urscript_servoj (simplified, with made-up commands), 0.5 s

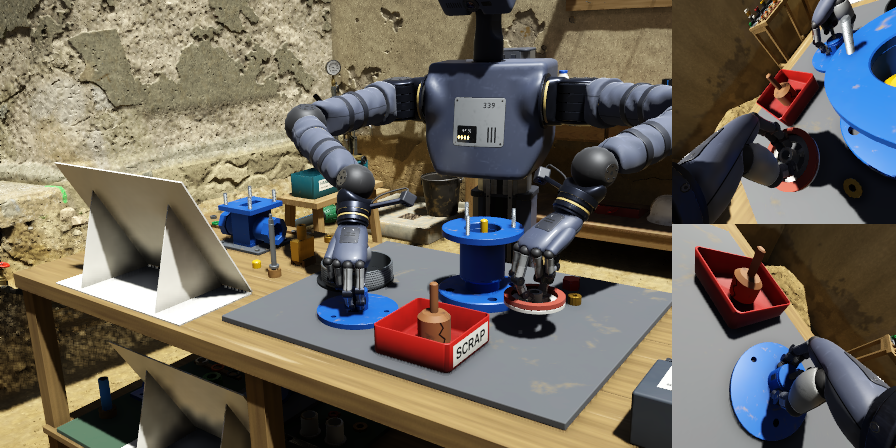R joints 87 19 -103 71 -116 47 -131, 684 -43 38, 0 0 -100, 95 30 1, 30, tips 14 24 124, 23 69 125, 5 70 125, -10 43 56, -22 42 51. L joints 94 53 -105 84 96 -42 -4, 635 265 84, 0 0 -100, -83 56 0, 18, tips 15 -31 124, 24 -63 125, 7 -64 125, -10 -40 57, -21 -40 52. Torso joints 679. Camera 1776 532 536, -84 -47 -27, -48 88 -5
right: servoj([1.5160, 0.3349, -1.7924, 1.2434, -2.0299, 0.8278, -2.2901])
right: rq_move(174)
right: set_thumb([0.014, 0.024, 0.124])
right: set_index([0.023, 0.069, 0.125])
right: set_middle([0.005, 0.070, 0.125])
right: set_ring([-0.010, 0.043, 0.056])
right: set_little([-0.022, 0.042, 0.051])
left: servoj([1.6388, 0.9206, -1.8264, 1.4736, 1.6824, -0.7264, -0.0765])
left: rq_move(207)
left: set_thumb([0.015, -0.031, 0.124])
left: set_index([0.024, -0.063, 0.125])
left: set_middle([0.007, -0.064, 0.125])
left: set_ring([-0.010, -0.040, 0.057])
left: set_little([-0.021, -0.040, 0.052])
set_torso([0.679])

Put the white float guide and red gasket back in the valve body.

right: servoj([1.5150, 0.3351, -1.7929, 1.2436, -2.0295, 0.8282, -2.2905])
right: rq_move(214)
right: set_thumb([0.018, 0.064, 0.106])
right: set_index([0.020, 0.047, 0.117])
right: set_middle([0.005, 0.048, 0.116])
right: set_little([-0.021, 0.042, 0.051])
left: servoj([1.8725, 0.9400, -1.8010, 1.6148, 1.5918, -0.9447, 0.2634])
left: rq_move(249)
left: set_thumb([0.017, -0.050, 0.118])
left: set_index([0.023, -0.054, 0.122])
left: set_middle([0.006, -0.053, 0.121])
left: set_ring([-0.010, -0.042, 0.056])
left: set_little([-0.021, -0.041, 0.051])
